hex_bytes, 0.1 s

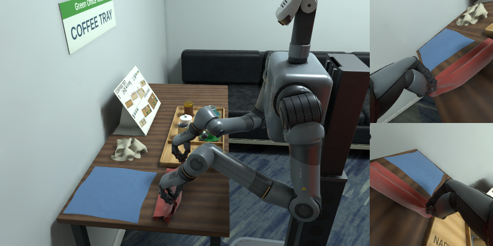R -29 766 1056, 0 100 -4, -100 0 7, 0, tips 16 37 124, 24 51 125, 6 51 125, -13 47 121. L -60 765 823, 1 100 5, 98 0 -18, 0, tips 17 -38 123, 24 -51 125, 6 -52 124, -13 -48 121. Base. Camera 868, -1 49 87, 100 2 0

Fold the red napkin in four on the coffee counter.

7FF7B184D800800800FFF8008008008008008008008008008008008007FD85584A800800800FFF800800800800800800800800800800800800800800800
